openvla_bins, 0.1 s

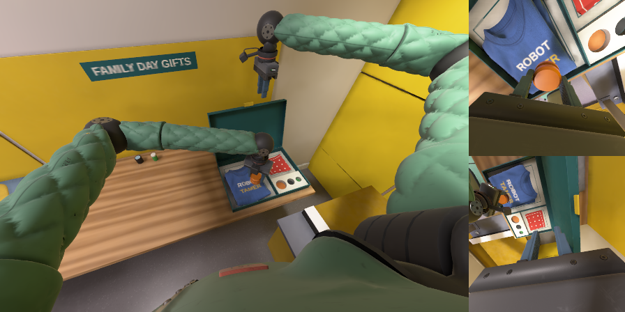R 115 -265 651, 0 67 75, -31 -71 63, 30. L 100 97 722, 0 67 74, 88 36 -32, 51. Base. Head -18 48. Camera 723, 0 -66 -75

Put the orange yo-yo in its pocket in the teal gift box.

128 128 128 128 128 128 70 144 129 130 129 132 133 102 128 128 128 128 128
